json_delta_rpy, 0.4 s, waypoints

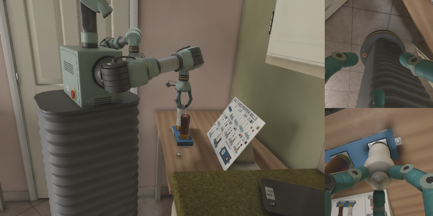R 562 32 184, 0 0 -100, 98 22 0, 33, tips 0 -24 146, 22 12 147, -22 13 147. L 343 218 326, 0 0 -100, 82 -57 0, 65, tips 0 40 146, 35 -20 146, -35 -20 146. Base. Camera -282 -954 605, 55 77 -33, 82 -57 4

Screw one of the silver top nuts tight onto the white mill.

{"right": {"position": {"x": -0.1, "y": -0.2, "z": -0.2}, "rotation": {"roll": -0.3, "pitch": -0.1, "yaw": 6.2}, "thumb": {"thumb_x": 0.0, "thumb_y": -0.1, "thumb_z": 0.0}, "index": {"index_x": -1.0, "index_y": -0.5, "index_z": 0.0}, "middle": {"middle_x": 1.6, "middle_y": -1.0, "middle_z": 0.0}}, "left": {"position": {"x": -0.1, "y": 0.0, "z": 0.0}, "rotation": {"roll": 0.1, "pitch": 0.0, "yaw": 0.0}, "thumb": {"thumb_x": 0.0, "thumb_y": 0.2, "thumb_z": 0.0}, "index": {"index_x": -0.2, "index_y": -0.1, "index_z": 0.0}, "middle": {"middle_x": -0.6, "middle_y": -0.3, "middle_z": 0.0}}}
